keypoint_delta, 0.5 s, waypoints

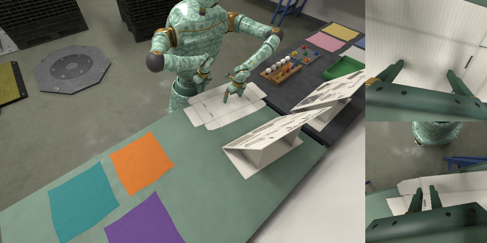R 121 761 767, -1 100 -4, 83 3 56, 19. L 330 803 740, 0 100 -1, 89 0 46, 110. Base. Camera 818, 0 82 57, 100 0 0

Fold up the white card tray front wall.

R500503506498494455503504501 L500506500504500504496501500 B500500500
